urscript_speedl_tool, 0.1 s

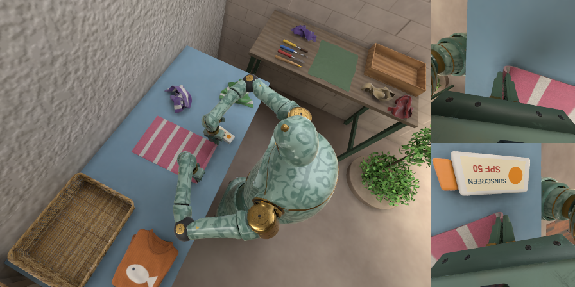R 142 1110 533, 29 95 -13, 86 -31 -41, 3. L 36 1108 310, 29 95 -13, -86 31 40, 4. Base. Camera 1148, 11 90 43, 99 -12 0

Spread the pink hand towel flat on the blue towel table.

speedl(in_tool([-0.004, -0.041, -0.012, -0.51, -0.01, -0.01]), a=5) # right
rq_move(255) # right
speedl(in_tool([0.001, 0.040, -0.009, 0.51, 0.01, 0.00]), a=5) # left
rq_move(255) # left
set_base([0.000, 0.000, 0.00])
